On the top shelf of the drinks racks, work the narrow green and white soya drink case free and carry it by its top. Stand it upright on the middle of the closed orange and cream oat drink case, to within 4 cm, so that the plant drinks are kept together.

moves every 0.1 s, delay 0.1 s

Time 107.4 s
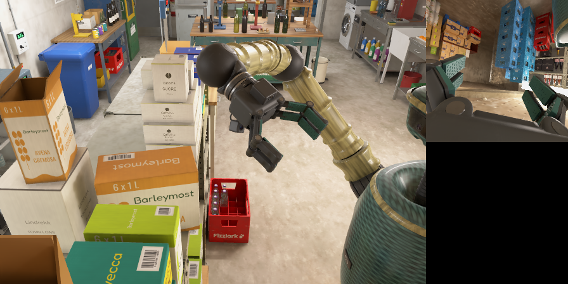C532 R539580377562545436576487564112e561589515

R472510506507492515500
R473510506507492516500
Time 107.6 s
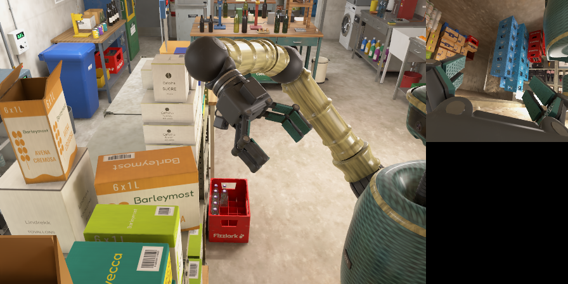C532 R533583378560555442573492568112e560588510

R473510505506491516500
R473510505506492516500
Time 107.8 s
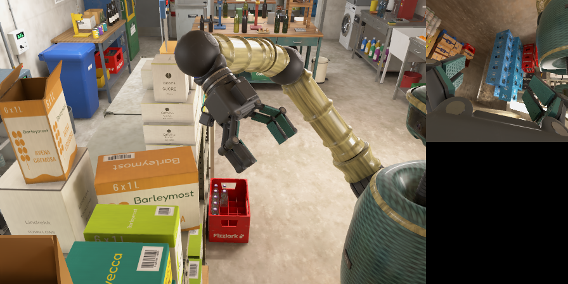C532 R527585380556565448569497572112e559587504

R472511506507492516500e497498477
R472511506507492516500e497499478
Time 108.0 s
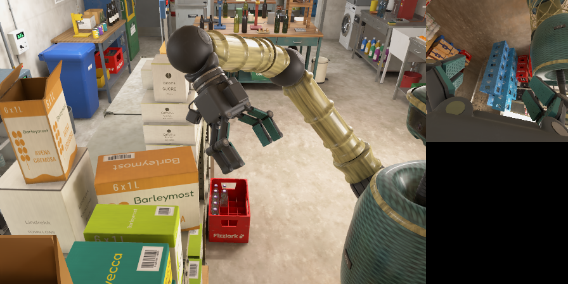C532 R520587381551573455565502576112e558587499

R472512505507492516500e499498479
R473511505507492516500e500497481
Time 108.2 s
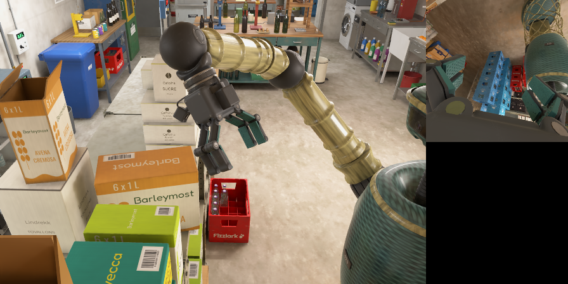C532 R514590383545581461560505580112e557587494

R473511505506492517500e501497483
R473512506506492517500e502497485
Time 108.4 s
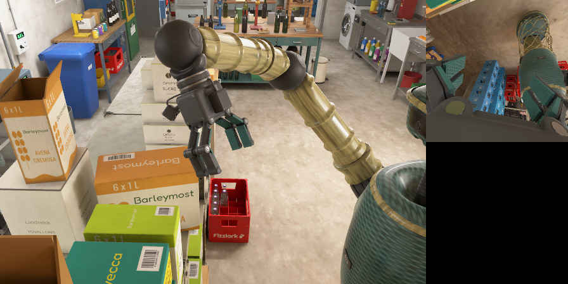C532 R508592384537587468554508584112e557586490

R473513506507492516500e502497486
R472512506507492516500e502497489
